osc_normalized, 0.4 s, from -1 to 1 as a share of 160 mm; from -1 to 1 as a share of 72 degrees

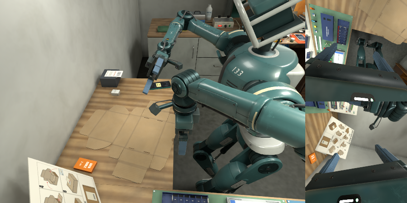R 432 84 379, 20 97 -13, -38 20 90, 110. L 318 268 295, 0 0 -100, 0 -100 0, 110. Base. Camera 357 690 798, 9 -76 -65, -100 -9 -4

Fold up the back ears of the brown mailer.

[0.433, -0.466, -0.327, 0.129, 0.549, -0.475, -1.00, 0.000, 0.000, 0.000, 0.000, 0.000, 0.000, -1.00, 0.000, 0.000, 0.000]
